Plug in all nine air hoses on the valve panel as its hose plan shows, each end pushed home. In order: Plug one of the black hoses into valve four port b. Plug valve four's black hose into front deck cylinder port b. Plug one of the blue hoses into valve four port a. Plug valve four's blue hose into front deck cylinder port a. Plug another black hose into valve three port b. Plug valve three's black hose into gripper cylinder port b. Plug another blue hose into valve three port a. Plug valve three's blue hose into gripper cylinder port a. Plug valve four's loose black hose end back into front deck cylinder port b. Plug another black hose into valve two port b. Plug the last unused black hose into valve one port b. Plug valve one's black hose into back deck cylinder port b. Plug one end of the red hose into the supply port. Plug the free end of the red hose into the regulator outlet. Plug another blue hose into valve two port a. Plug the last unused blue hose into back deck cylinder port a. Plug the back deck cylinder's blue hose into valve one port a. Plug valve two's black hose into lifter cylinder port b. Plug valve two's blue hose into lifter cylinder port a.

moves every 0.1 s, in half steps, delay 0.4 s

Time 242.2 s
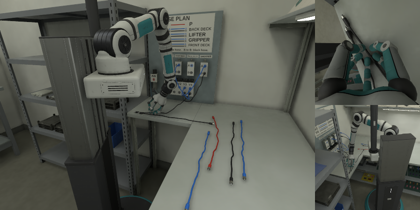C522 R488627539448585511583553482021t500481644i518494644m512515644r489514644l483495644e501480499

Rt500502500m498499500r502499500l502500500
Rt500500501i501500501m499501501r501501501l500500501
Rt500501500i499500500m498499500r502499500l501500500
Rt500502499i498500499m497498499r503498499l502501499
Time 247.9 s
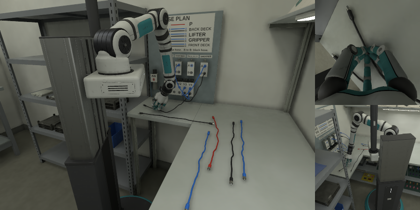C522 R494627554458585533567553448013t500485647i514496646m509512646r492511646l486495646e500479499

R494490501m503504500r497508500
R496488499m503501501r496502502
R497486500m503498502r495496503
R498484499m502497503r496494503
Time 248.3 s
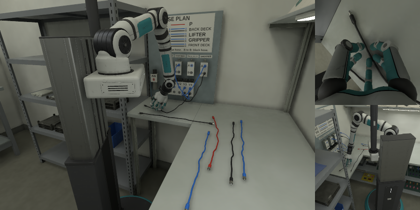C522 R493625555458585533567553448037t500474647i525492647m512523644r491526643l475492646e499478499

R502478494497500498500m501498502r498494502
R507468490495500496500
R512454487494500495500r500498500
R518442483493498492500
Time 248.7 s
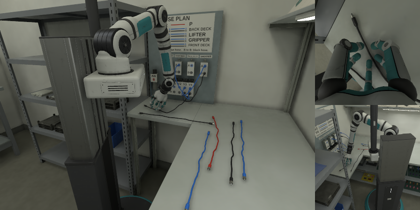C522 R493623555458585533567553448041t500473647i526492647m516523646r485526646l474491647e498476499

R519434482492498491500
R519432482491500488500
R518442483493500490500
R514454485493500492500
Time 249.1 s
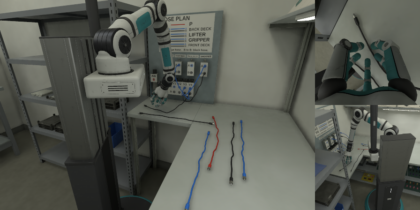C522 R496613552462588529569548446038t500473647i526492647m516523647r484522647l474491647e497466495

R510468490495500494500
R505478494498500496500
R501488496500500497500
R500492497
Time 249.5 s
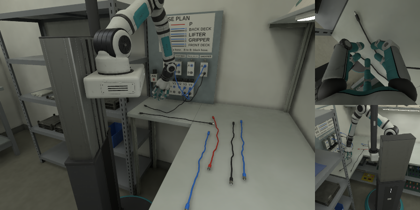C522 R500601549468592524572540443038t500473647i526492647m516523647r484522647l474491647e494455489

hold
hold
hold
R483500500502502504500
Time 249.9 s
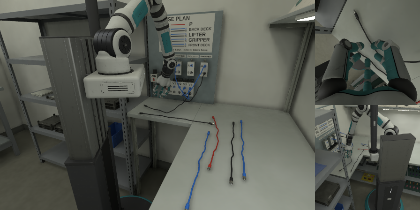C522 R501598548471593523573538443038t500473647i526492647m516523647r484522647l474491647e492452487

R465500504506506512500
R447502511511512516500
R440502517514514518500
R451506526515514516500
R471508533514512511500
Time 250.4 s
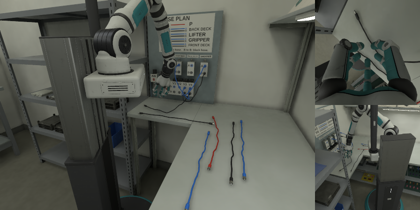C522 R498598549468592525571540442038t500473647i526492647m516523647r484522647l474491647e492453488

R486508529512510507500
R493506520509508504500
R497502510
R498500503
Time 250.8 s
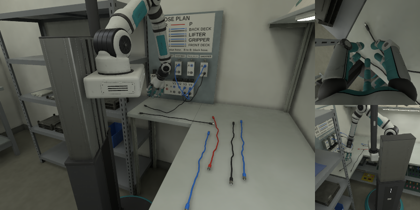C522 R487599554461584537559554440038t500473647i526492647m516523647r484522647l474491647e491455491

R497498500502500501500
hold
hold
R491512506498500499500t500502500i498501500m499498500r501499500l502501500
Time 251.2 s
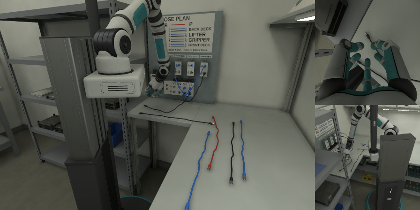C522 R486600558460581543555558440038t500473647i526492647m516523647r484522647l474491647e491457492

R482526514497500498500t500502499i497501499m498497499r502498499l503501499
R474540525497500498500t500505498i492502497m495493497r504494497l507502497
R468552533495500496500t500501500i499500500m500499500r499500500l501500500
R463560537496502495500t500502499i497501499m498497499r502497499l503501499
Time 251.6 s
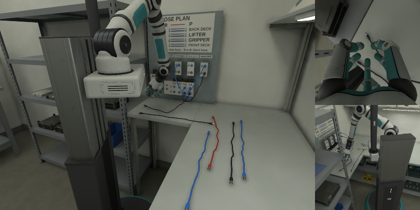C522 R486600559460581543555559441038t500473647i526492647m516523647r484522647l474491647e491457492

R463562537496502495500t500499502i503499502m502502502r499502502l498499502
R470554527t500499501
R478542519500500497500m501502501
R488530509i501500500l499500500
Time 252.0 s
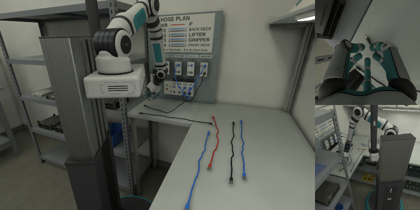C522 R480611565462583540556555439030t500476646i521493645m513518645r486519645l478493645e486468501

R495522504
R497516500
R500510500t500502500i498501500m499498500r501498500l502501500
R500506497t500503499i497501499m498497499r502497499l503501499
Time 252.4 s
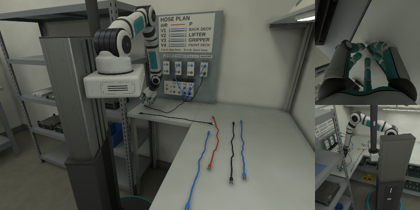C522 R474623571464585539557553437033t500475647i523492647m515520647r486520647l477492647e483477507

R501504496t500506498i493502497m496494497r505494497l507502497
R502504494t500507497i491503496m495493496r505493496l508503496
R504504495t500504499i495502498m497496498r503496498l505502498
R502502494t500503498i496501498m497497498r502497498l504501498
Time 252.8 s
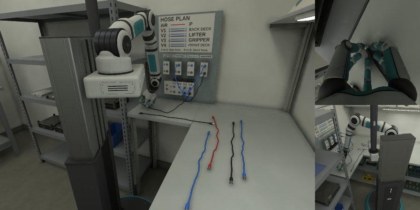C522 R473626572464585539557553437031t500476647i523493647m514519646r486519646l477493646e483480507

R501500496t500502499i497501499m497498499r503497499l503501499
Rt500499502i503499503m501503503r499503503l496499503
R500498497t500499503i502499504m500502503r500502503l499500504
Rt500500503i501500504m500501503r500501503l498499504
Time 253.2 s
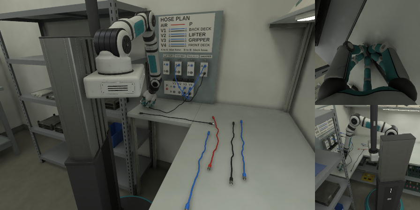C522 R474628571464585539557553437017t500482645i515495643m510513643r490513644l484495643e484481507

Rt500503501i497501501m499500502r502499502l502501501
Rt500505500i495501500m498499501r502499501l505501500
Rt500502499i496501498m499500500r501500500l503501499
Rt500505497i492503496m495496497r504496497l508502496
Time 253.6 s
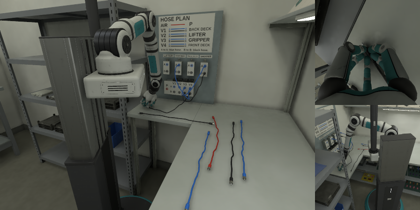C522 R474627571464585539557553438017t500482646i517495646m510513645r490513645l483495646e484481507

Rt500505497i492503495m494495496r506495496l508503495
R498498499t500505498i493502497l507502497
R500494497
R501490496r505496497
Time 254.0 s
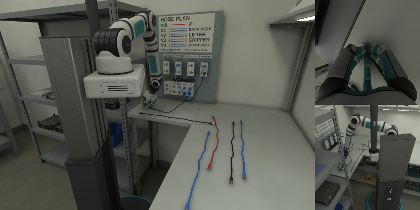C522 R474627571464585539557553437012t500486646i512496646m510511646r490511646l486496646e484481507

R502484494t500498501i502500501m500502501r500502501l498499501
R503474492t500501500i497501499m497498499r503498499l502501499
R504464491t500499501i502499501m499502501r501501501l498500501
R506450489i499500499m498500499r502500499l501500500
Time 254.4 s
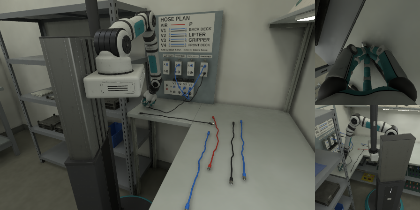C522 R474627571464585539557553437009t500489645i510497645m509510645r491510645l490497645e484480507

R507444488t500504498i494502497m495496497r505495497l505502498
R508450489t500500501i501500501m497499500r502499500l500500501
R507460490t500500501r503499500
R502476494t500499500i502499501m497499500
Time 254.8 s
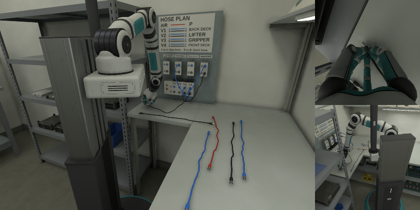C522 R475622570464585539557553437011t500488646i511497646m510511646r490511646l489496646e484476505

R500490497m496499499
R500496497500500500500r504499499
Rm496499499
Rm495498499r505498499
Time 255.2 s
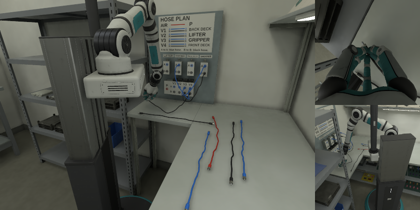C522 R477611568464585539557553437012t500487647i512496647m510511647r490511647l488496647e484466501

Rm495498498r505498498
hold
Rm495498497r506498497
hold
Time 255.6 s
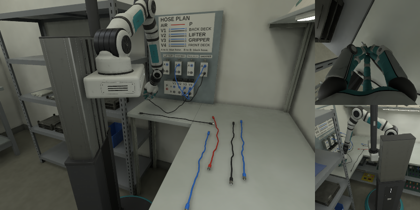C522 R477610568464585539557553437012t500487646i512496647m509511648r491511648l488496647e484465501

R501494498500502497500m494499498
R508486499500504490500t500501500m494499498
R516476499498508483500r506499497
R521466498497512478500m493499497
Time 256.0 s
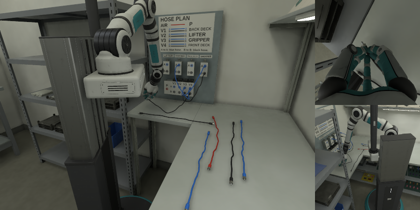C522 R477610568464585539557553437011t500486646i512496647m509510647r491510647l488496647e484465501

R527460500497514470500r507498497
R529456501498516469500m493498497r507498497
R524462501500514473500
R514478498500508483500r508498497
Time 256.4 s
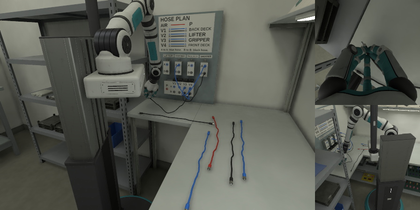C522 R481606568477589540559545433011t500487647i512496647m509511647r491511647l488496647e481459498

R508490499500506490500
R507492498499504492500m493498497
R505492496499504494500
R505492496499504494500m492498497r509498497
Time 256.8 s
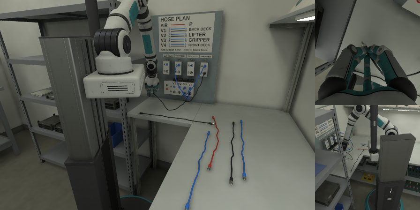C522 R487598569497591541560534428011t500487647i512496647m508511647r491511647l488496647e475452494

R505490496500502493500r509498496
R506488499500502493500
R506490499502504494500
R505494496500504493500m492498496r509498496
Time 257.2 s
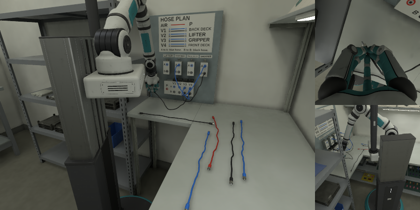C522 R489597569503591540559531426011t500487647i512496647m508511647r491511647l488496647e474451494

R508492493499506492500
R511484496498508489500
R512480497501508486500m491498496r510498496
R514480498499508484500
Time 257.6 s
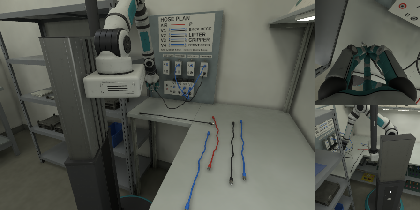C522 R490595570508591541559529424011t500487647i512496647m508511647r491510647l488496647e473450493

R518476499500510483500
R526468499502514477500
R530460500504518471500
R532456501505520469500
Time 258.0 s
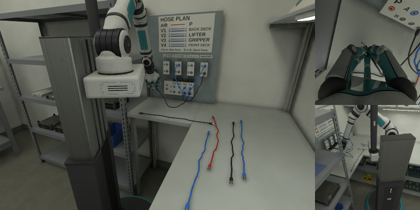C522 R493591570519589540557523421010t500487647i512496647m508510647r492510647l488496647e471448492

R532456501505522469500m490498497
R535458503505522469500
R535460503505522469500m490498496
R535462503508522469500m490498496r511498496
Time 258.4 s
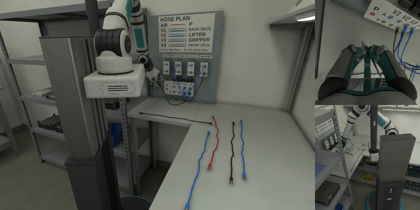C522 R500584570540583539551515415010t500487647i512496647m508510647r492510647l488496647e467446491

R535462506510522470500
R538464506509522472500
R540466507510524473500
R543470509512524474500
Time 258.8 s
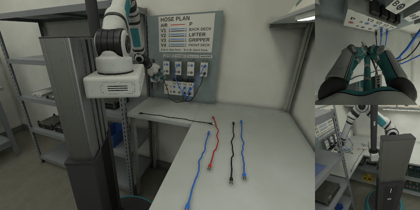C522 R509573572566567533537509408010t500487647i512496647m508511647r492510647l488496647e463447492

R546478515513522475500
R558492523514522481500
R560504527514518488500m489498495
R549510524512510494500
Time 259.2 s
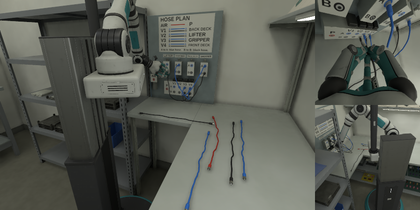C522 R519565574583550525522511403010t500487647i512496647m508511647r492510647l488496647e462452497

R534508518508506499500
R520502513r511499496
R508498509r511499495
R502500504m489497495
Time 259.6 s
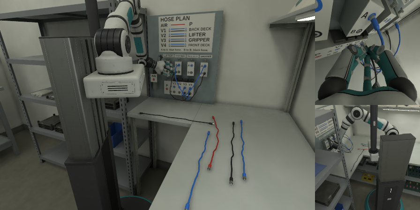C522 R530565579590540518511518402010t500487647i512496647m508511647r492510647l488496647e465460502

hold
R500498500m489497495r512499496
hold
hold
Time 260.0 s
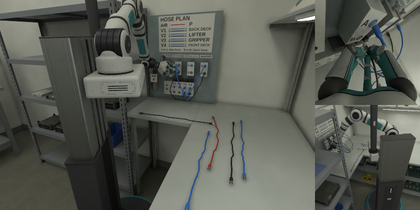C522 R534566582590539517509521403010t500487647i512496647m508511647r492510646l488496647e468465504

R500496500505492496500
R501496506512484494500m488497495
R501496506508488496500
R502498504m488497494
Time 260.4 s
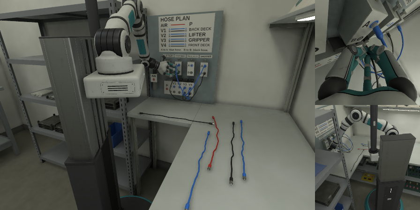C522 R534566582590539517509521403010t500487647i512496647m508511647r492510647l488496647e468465504

R502500504
R502500504
R502498504
R502496504503498500500m487496494r512498495
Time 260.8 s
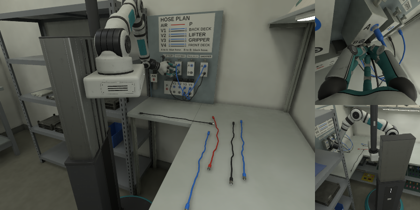C522 R534566584590535526517525405010t500487647i512496647m508511647r492511647l488496647e468464504

R504496501507488498500
R502498497511476496500m486495493r511497495
R501498496512472494500m486494493
R502498497514472495500r511496495
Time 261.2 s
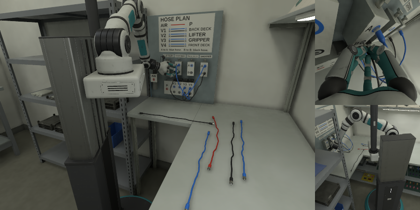C522 R534566585590535526518526405011t500487647i512496647m509512647r493511647l488496647e468465504

R502498497514472495500
R502498497514470495500m486493493
R501500498514470495500r511495495
R503498500513470492500m486493492
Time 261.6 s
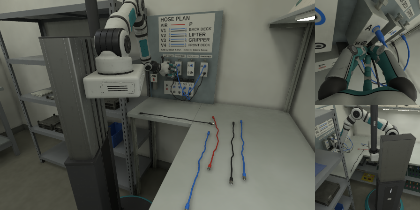C522 R534566585584529545535533412012t500487647i512496647m508512647r493512647l488496647e471461502

R504498501513470492500m486493492r512495494
R504498501514472495500m486493492
R503498502510482497500
Rm486493492
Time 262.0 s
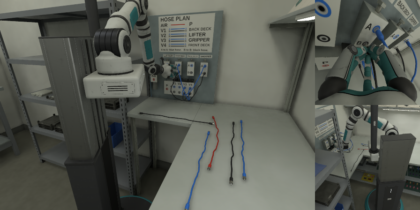C522 R534566584574521564554538425011t500487647i512496647m508512647r492511647l488496647e476461501

Rm486493492
hold
hold
hold
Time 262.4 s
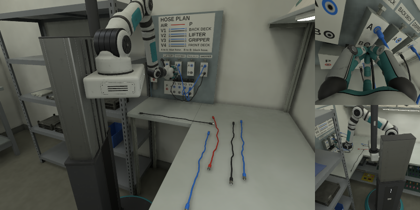C522 R534566584566516574564541435010t500487647i512496647m508510647r492510646l488496647e480462500

R507494510
R509492514r513497495
R511492518
R512492521
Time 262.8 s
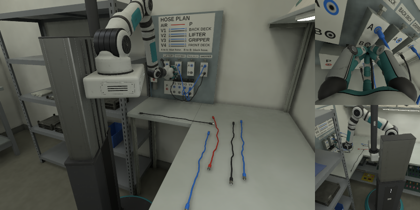C522 R533566584565516574564541435009t500487647i512496647m507510646r492510646l488496647e480462500

R512490524m487494493
R510492520r514497495
R509492522
R509492522m486494493r514498496
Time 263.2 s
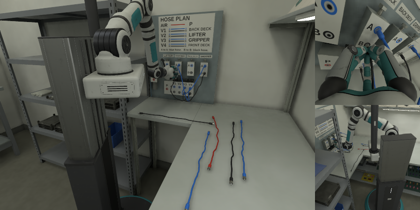C522 R534566585566516574564541435009t500487647i512496647m508510646r492510646l488496647e481463500

hold
hold
R506494515
R505496506
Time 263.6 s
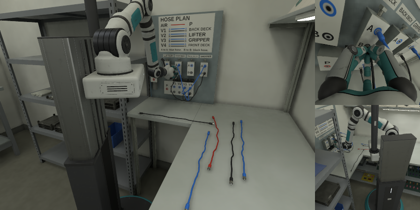C522 R534566585566516573563541434010t500487647i512496647m508511647r492510647l488496647e481463500

R503496500r513497495
R502498494
R500498493m484494492
R499496492r512498495
Rr512499495
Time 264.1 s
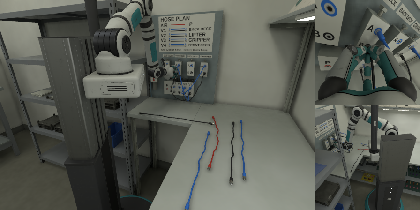C522 R534566585566515574564541435010t500487647i512496647m509510647r493510647l488496647e481463500

hold
Rr512499495
R499498494m484495492r512500495
Rt500499500i501500500m485497492r511501495l499500500
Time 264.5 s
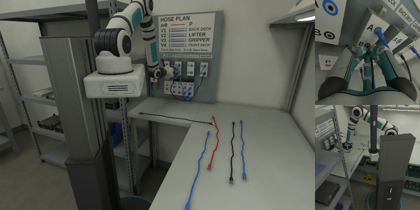C522 R534566584565515574564541435009t500487647i512496647m508510647r493509647l488496647e481462500

R498498499t500495500i505499500m487500492r509505495l495499500
R497496500t500492500i508498500m490504493r506509495l492498500
R496496502t500490500i510497500m494508494r503512496l490497500
R494496501t500489500i511496500m498511495r501515497l489496500
R494496498t500490500i510497500m501512496r499517498l489496500
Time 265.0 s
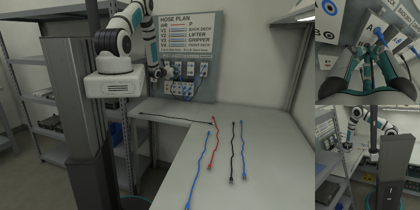C522 R534566584565515574564541436009t500486647i513496647m507510646r492510646l487496647e481462500

R494496495m502511497r498515499
R494496495m504509500r497512500
R494496498i502499500m505507502r497507501
R494496501m506504503r496499503
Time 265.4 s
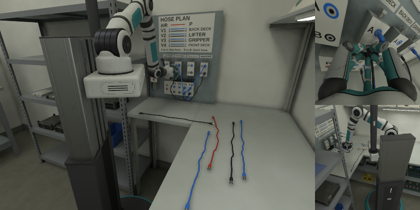C522 R534565586565515575565541436026t500476647i522493647m508518643r489518643l478493647e481462500

R494496501m506502504r496493504
Rm506500504r497492503
Rm505498503
R498498499m503496502
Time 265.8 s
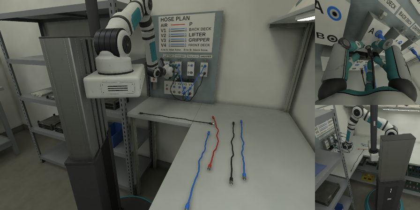C522 R533565586565515574564541435049t500470647i528491647m512529642r486533643l471490647e479462500

Rm502496501
Rm501496501
Rm500497501
R485498494497498500500m499497500
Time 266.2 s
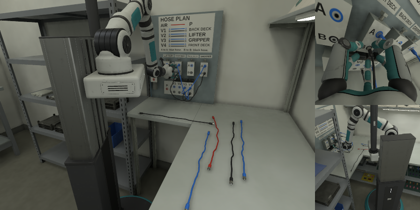C522 R532565586565515574564541435048t500470647i529490647m519529646r482526647l471490647e479462500

R465498487496494502500
R443498483490492503500m498498499
R424494481483488502500
R416488490476484502500m499500500
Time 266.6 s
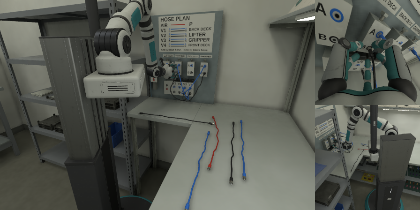C522 R532565586565515574564541435046t500470647i529490647m520525648r482525647l471490647e479461500

R420482500472484501500
R431478506470484503500m500501500
R439480505468482503500
R451488496468482503500
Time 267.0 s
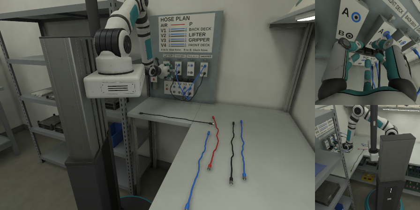C522 R518565583559524577569536437044t500470647i529490647m518523647r482525647l471490647e471453496

R462498487468484506500
R470506477468486506500
R475514469468484506500
R481520466467484508500
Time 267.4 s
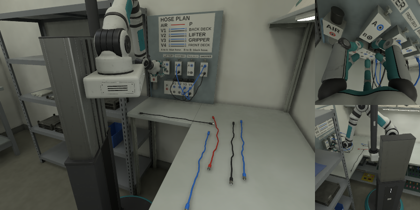C522 R502561584548543577577522440044t500470647i529490647m518524647r482525647l471490647e465443488

R485522464467484511500
R484524461470484513500
R489528457470484513500
R492528457472484514500
